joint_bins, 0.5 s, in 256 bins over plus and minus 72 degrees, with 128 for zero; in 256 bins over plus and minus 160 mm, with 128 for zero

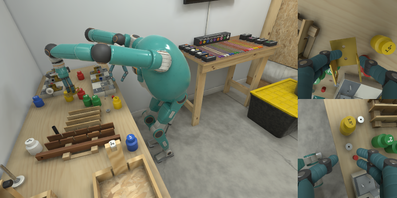R joints 130 35 -67 127 -93 81 -46, 315 104 1002, 28 33 -90, 95 -20 22, 33, tips 0 -25 145, 12 25 147, -12 25 147. L joints 133 39 -97 61 -64 87 -25, 609 58 990, 1 -1 -100, 31 -95 1, 37, tips 0 28 145, 12 -17 144, -12 -35 147. Torso joints 400. Base. Camera 434 991 1443, -27 -77 -57, -92 38 -7

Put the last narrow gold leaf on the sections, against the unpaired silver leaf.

128 128 128 128 128 128 128 67 128 128 128 128 128 128 128 128 128 134 136 136 177 126 121 135 44 128 128 128 128 128 128 128 128 128 128 128 128 128
